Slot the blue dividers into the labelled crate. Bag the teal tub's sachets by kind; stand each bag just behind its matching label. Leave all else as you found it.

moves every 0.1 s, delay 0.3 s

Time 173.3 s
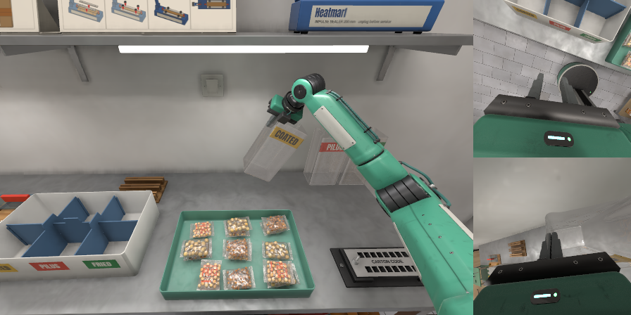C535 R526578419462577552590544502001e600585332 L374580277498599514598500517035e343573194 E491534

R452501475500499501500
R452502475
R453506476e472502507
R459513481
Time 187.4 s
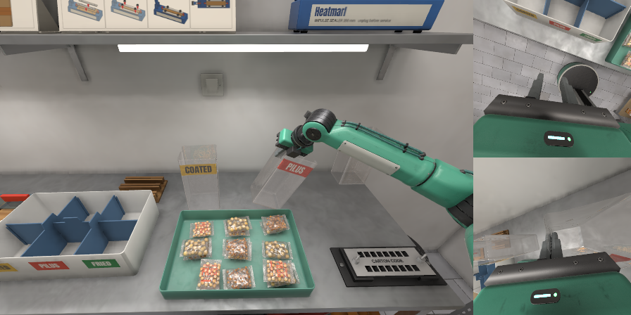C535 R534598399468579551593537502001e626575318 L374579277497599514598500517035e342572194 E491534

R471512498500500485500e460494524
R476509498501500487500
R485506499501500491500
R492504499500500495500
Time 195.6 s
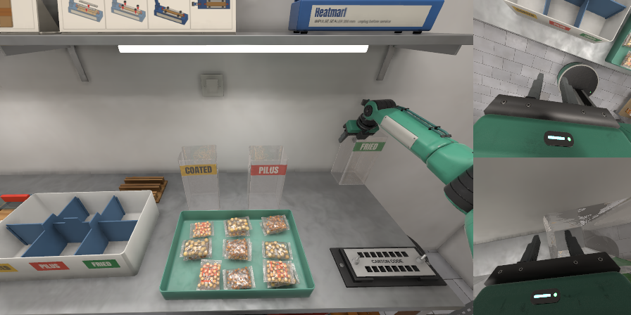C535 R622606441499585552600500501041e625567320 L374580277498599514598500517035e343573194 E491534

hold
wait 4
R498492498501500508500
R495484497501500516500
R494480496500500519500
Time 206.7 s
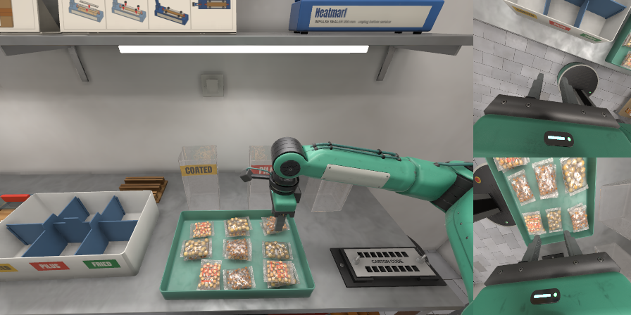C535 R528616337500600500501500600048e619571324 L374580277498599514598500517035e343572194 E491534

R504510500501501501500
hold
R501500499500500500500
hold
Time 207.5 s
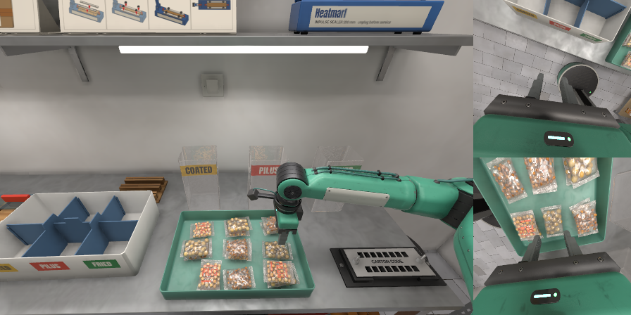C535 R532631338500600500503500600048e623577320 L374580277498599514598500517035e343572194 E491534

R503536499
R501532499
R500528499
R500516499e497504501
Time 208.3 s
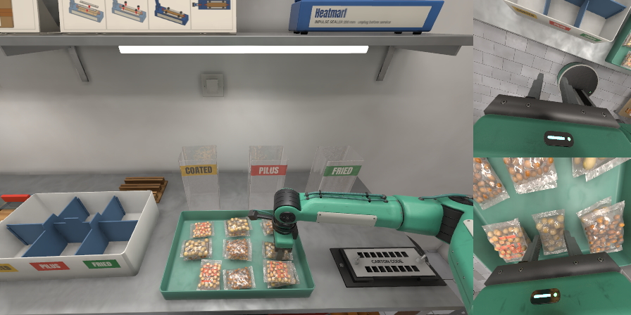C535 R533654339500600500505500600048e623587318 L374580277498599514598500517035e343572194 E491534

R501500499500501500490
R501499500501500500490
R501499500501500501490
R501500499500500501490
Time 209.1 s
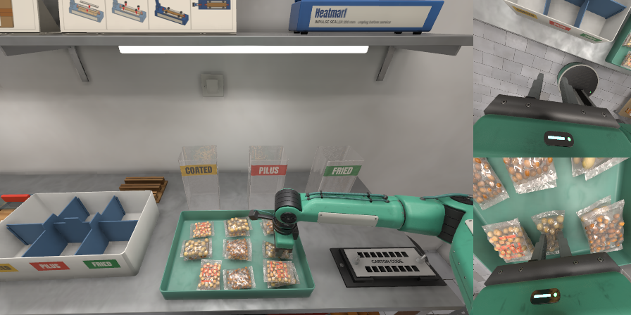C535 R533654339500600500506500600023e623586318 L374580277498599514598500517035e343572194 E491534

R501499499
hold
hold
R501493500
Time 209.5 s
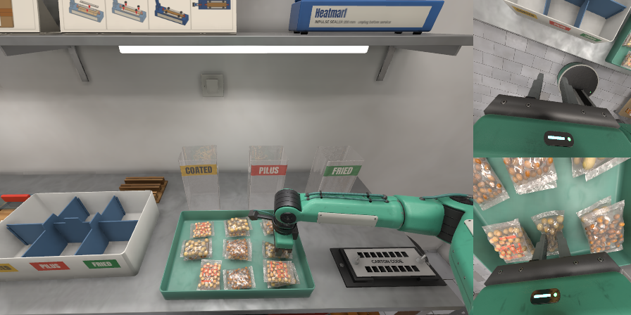C535 R533654338500600500506500600020e623586318 L374580277498599514598500517035e343572194 E491534

R501479500
R499467501
R495461504
R488459509500499500500
R481458516500498500500
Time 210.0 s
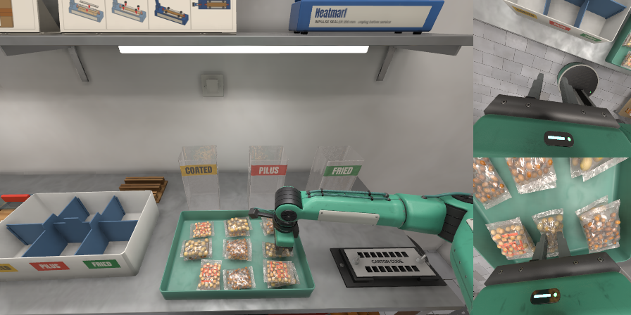C535 R533650338500600500506500600020e624585318 L374580277498599514598500517035e343572194 E491534

R476458520500498500500
R473458522500498500500e471480523
R473458522500498499500
R474458522500498500500
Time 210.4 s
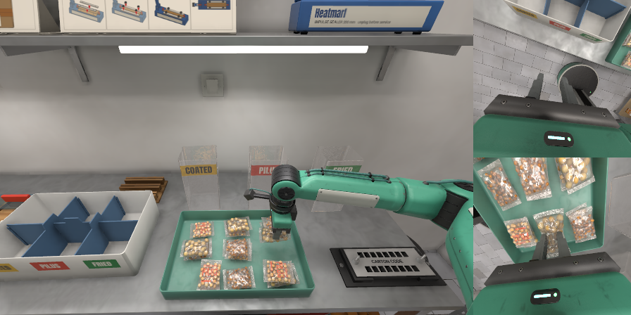C535 R528633343500600500505500600020e619579323 L374580277498599514598500517035e343572194 E491534

R473458521500498500500
R473458522500497500500
R473459522
R474459522501498500500
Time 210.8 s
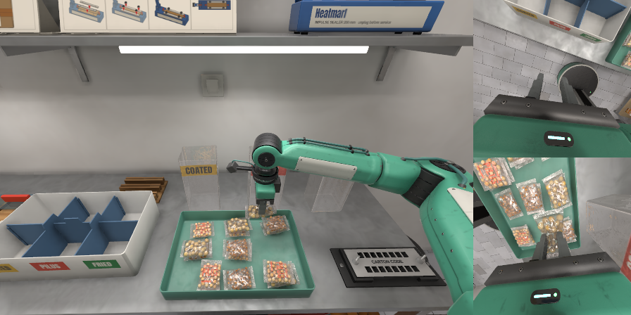C535 R516615352500600500502500600020e607570331 L374580277498599514598500517035e343572194 E491534

R473460522501498500500e468467510
R472461523500498500500e466463508
R469467526500498500500e461471507
R465477529501497500500e454482507
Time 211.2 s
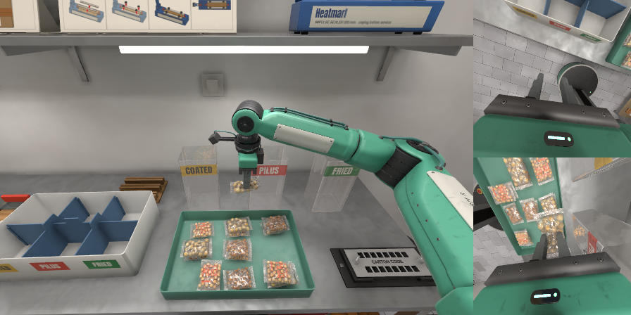C535 R504598361500600500498500600020e592562338 L374580277498599514598500517035e343572194 E491534

R461487532e448490506
R460496533501498501500e446495504
R460502534501498501500e444498501
R460503534501498500500e437496497
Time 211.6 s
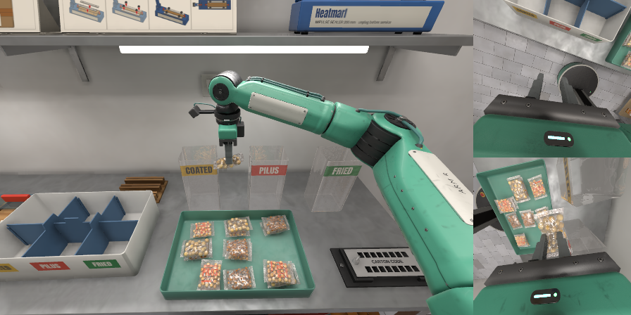C535 R490584373501600499495501600020e575549341 L374580277498599514598500517035e343572194 E491534

R464503529501498500500
R471502523
R482501516501499501500
hold
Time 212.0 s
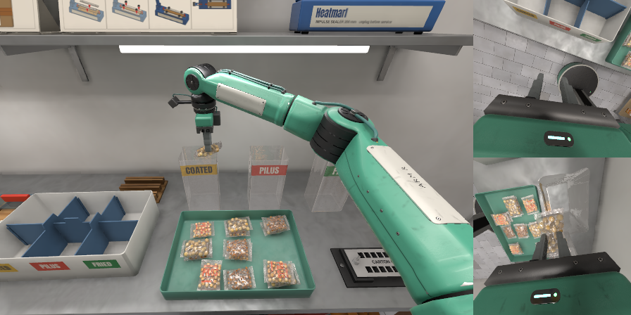C535 R472583387500600499492501600020e551547340 L374580277498599514598500517035e343572194 E491534

R501500501
R503500500501500500500
hold
hold
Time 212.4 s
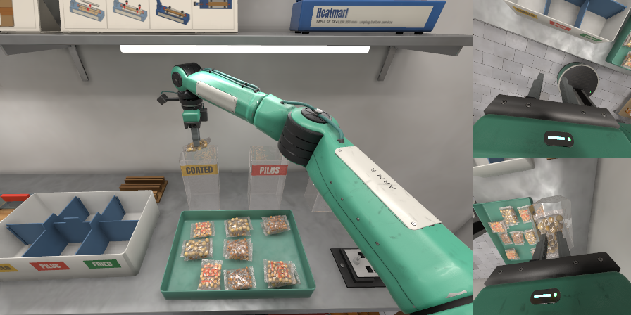C535 R463584394500600499490501599020e536546337 L374580276498599514598500517035e344572194 E491534

R501508499
R503517500
R504528501
R503535500
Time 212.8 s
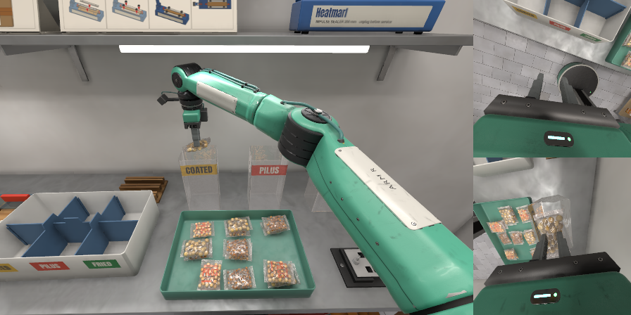C535 R463584394500600500490500599020e536546337 L374580277498599514598500517035e343572194 E491534

R501538498
R501535498
R501527498e501512500
R502518499501500500528
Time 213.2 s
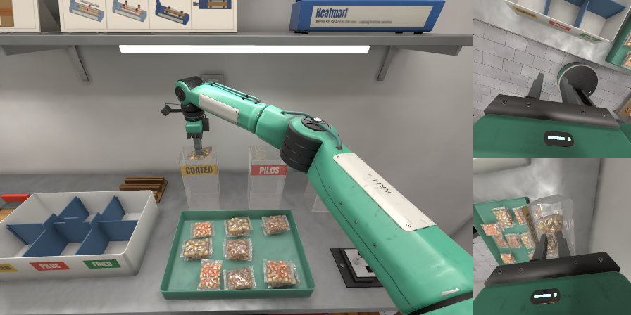C535 R464595395500600500490500599020e538553339 L374580277498599514598500517035e343572194 E491534

R502508499
hold
hold
hold
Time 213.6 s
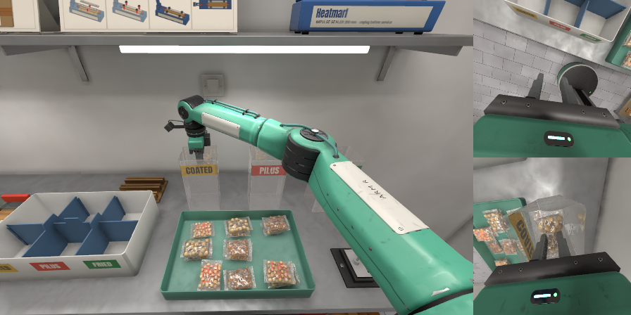C535 R464608395500600500490500599028e539559339 L374580276498599514598500517035e343572194 E491534

hold
R501496499
R501480499
R501463499
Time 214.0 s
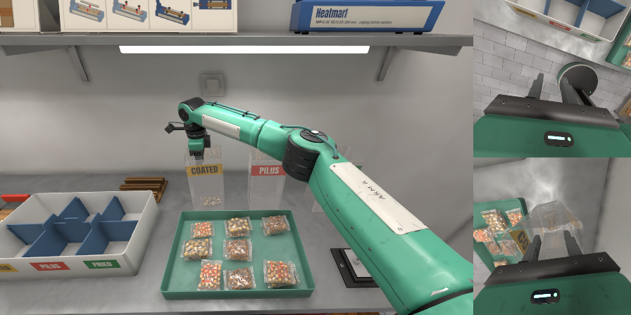C535 R464609395500600500490500599048e540559340 L374580276498599514598500517035e343572194 E491534

R501454498
R502456494
R503465481
R505476467500499500500e521489503
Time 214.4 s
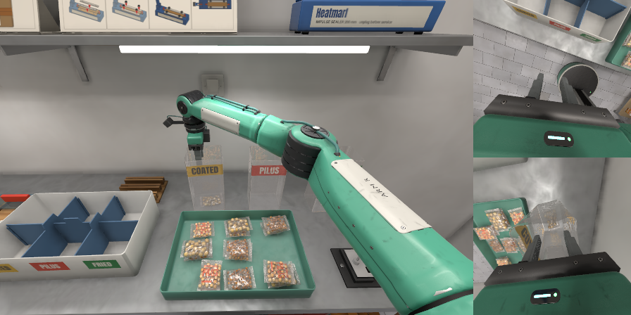C535 R464601395500600500490500599048e539555339 L374580276498599514598500517035e343572194 E491534

R507488456e530495504
R507498450e529502504
R506511450499499500500e524510504
R505521454e521514503
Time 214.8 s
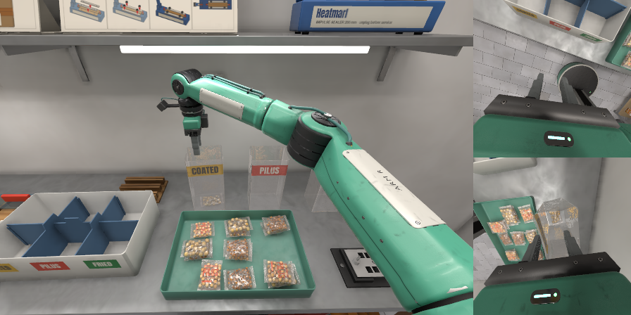C535 R465586388500600501489499599048e544548339 L374580277498599514598500517035e344572194 E491534

R504534466499499500500e514521503
R503543477499499500500e510524502
R502549484499498500500
R502550488
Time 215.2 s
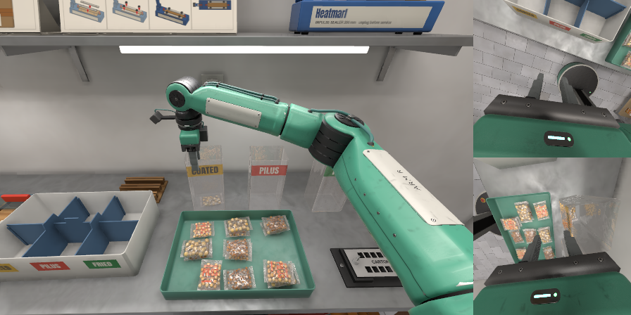C535 R467590368500600501488499599048e555551342 L374580277498599514598500517035e343572194 E491534

R502550490
R502549490500499501500
R502543491
R502534492e499516499
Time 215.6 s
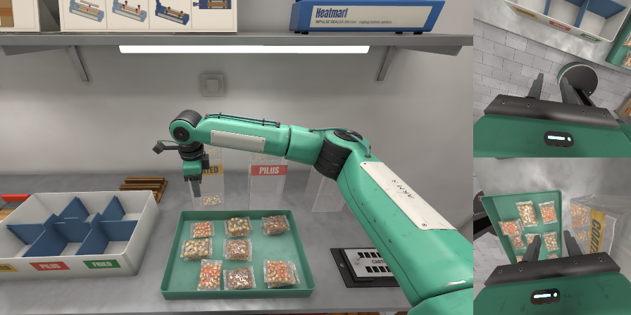C535 R468610360501600500486500599048e559561342 L374580277498599514598500517035e343572194 E491534

R501521495500499500500
R501510497
hold
R502500499
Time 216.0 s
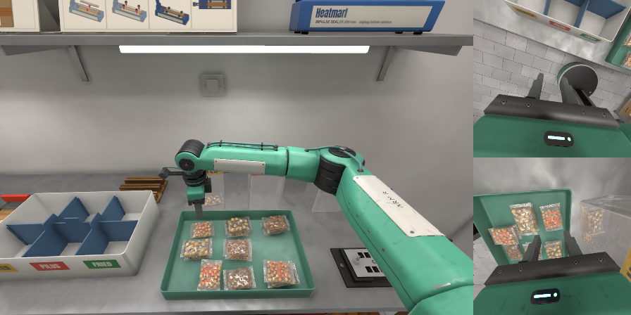C535 R468628357500600500485500599048e560571342 L374580277498599514598500517035e343572194 E491534

hold
hold
hold
hold
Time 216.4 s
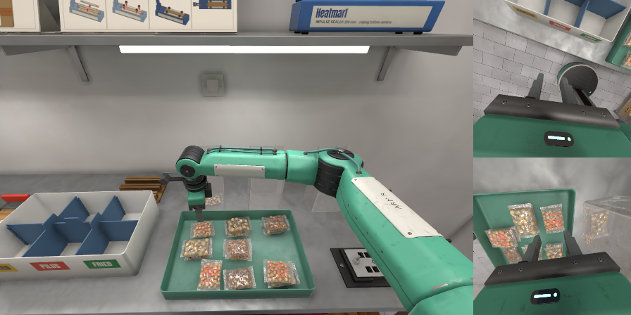C535 R468631357500600500485500599048e560572342 L374580277498599514598500517035e343572194 E491534

R500516501
R500534503
R500540502
R500535500
R501531499
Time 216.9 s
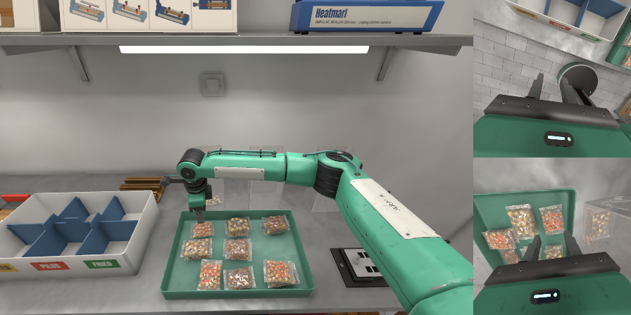C535 R468636357500600500485500599048e560574342 L374580277498599514598500517035e343572194 E491534

R501527498
R501516499e498507498
Re498500500
hold
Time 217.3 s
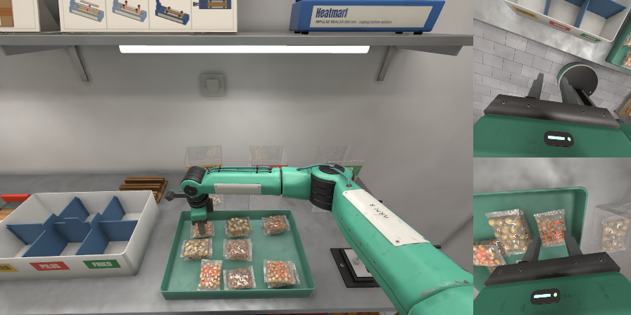C535 R468651358500600500485500599048e559583340 L374580277498599514598500517035e343572194 E491534

hold
hold
R501499500500500500490
R501499499500500500490
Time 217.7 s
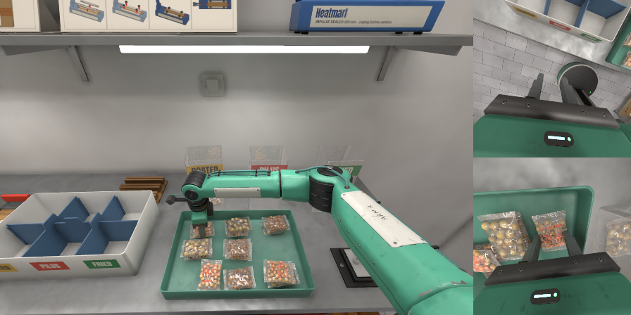C535 R468654358500600500485500599048e558584340 L374580277498599514598500517035e343572194 E491534

R501499499500500500490
R501499499500500500490
R501500499500500500490
R501500499500500501490
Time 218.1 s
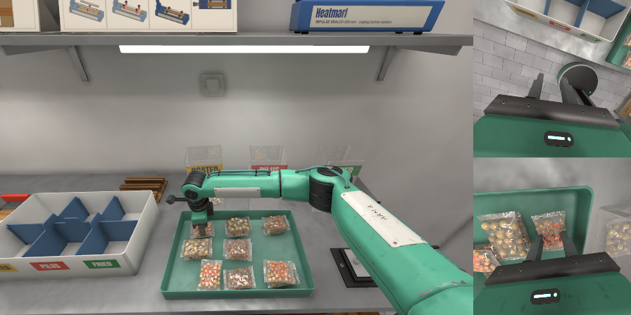C535 R468654357500600500485500599038e558584340 L374580277498599514598500517035e343572194 E491534

hold
hold
hold
hold
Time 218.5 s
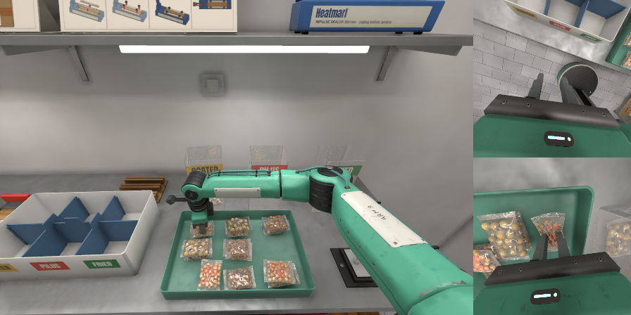C535 R468654358500600500485500599019e558584340 L374580277498599514598500517035e343572194 E491534

R501492499
R501478500500500500503
R502465501
R505459502500501500500
R509454504
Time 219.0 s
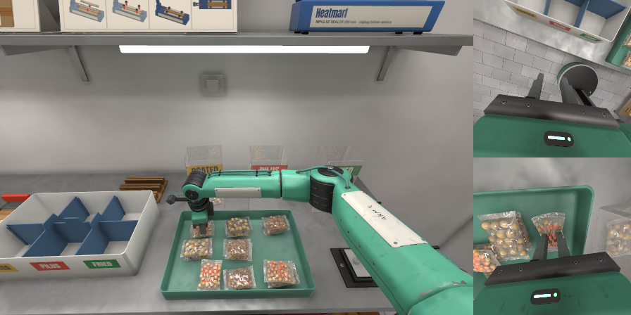C535 R468653357500600500485500599019e559584340 L374580277498599514598500517035e343572194 E491534

R515451507500501500500e511471504
R518448509500502500500e514470503
R519447510e512472502
R520448511500501499500
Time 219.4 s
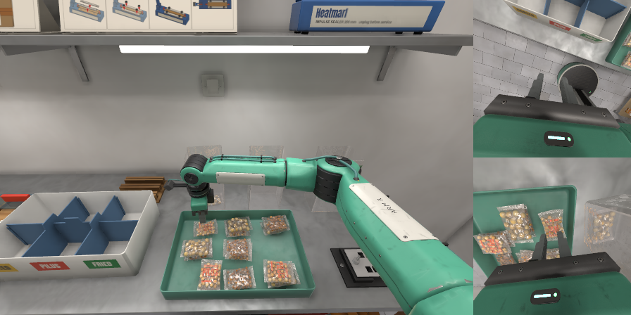C535 R470637359500600500485500599022e561576341 L374580277498599514598500517035e343572194 E491534

R520448511500502499500
R520448511
R519448510500502500500
R523451512e512474497
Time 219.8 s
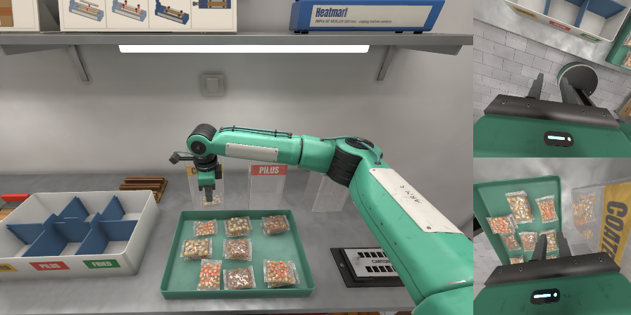C535 R477614363500600501487499599022e568563342 L374580277498599514598500517035e343572194 E491534

R528455516500502500500
R535465520
R542480524499502500500
R547492527
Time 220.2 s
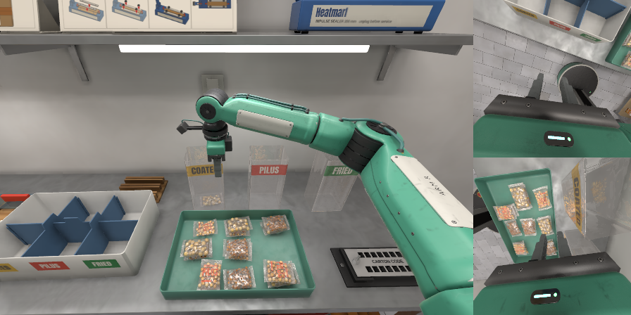C535 R485593368500600500490500599022e573553341 L374580277498599514598500517035e343572194 E491534

R549499528500502500500
R549501528e524500494
R548502527500502500500e523500493
R544501524e517501495
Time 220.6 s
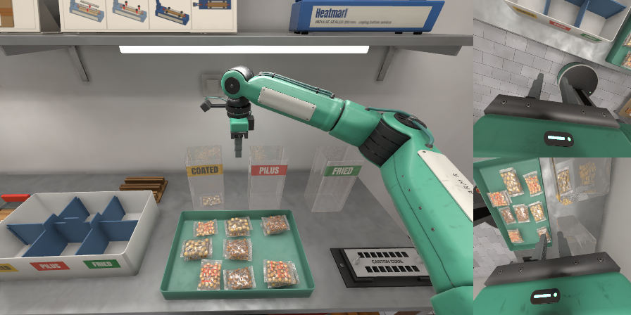C535 R502583379500600499493500600022e583549339 L374580277498599514598500517035e343572194 E491534

R536502520501501499500e512501496
R523500513
R511499505
R503499500500500500500
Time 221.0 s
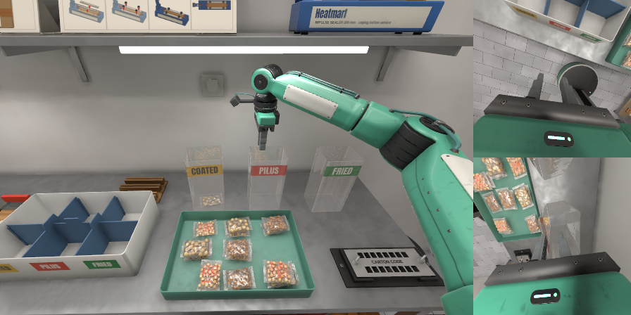C535 R521584391499600499495501600022e594550336 L374580277498599514598500517035e343572194 E491534

hold
hold
R489501491500500500526
R475502483
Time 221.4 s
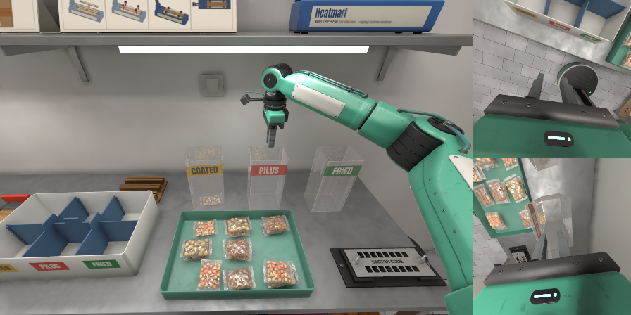C535 R527584395500600500495500600022e596550336 L374580277498599514598500517035e343572194 E491534

R464502477500499500500
R459502474500498500500
R456503472e476498507
R456503472500498501500
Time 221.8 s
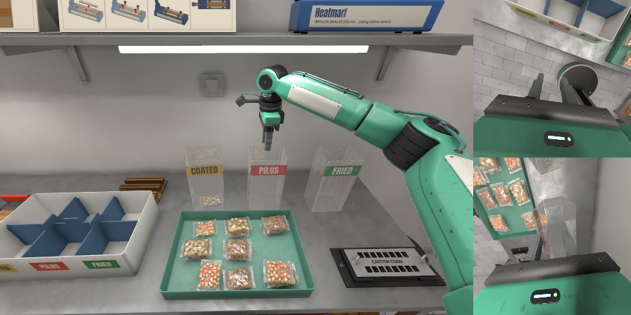C535 R522585391500600500495500600048e594550336 L374580277498599514598500517035e343572194 E491534

R457505472500498501500
R458509472500498500500
R461518475500498500500
R466528477500498501500
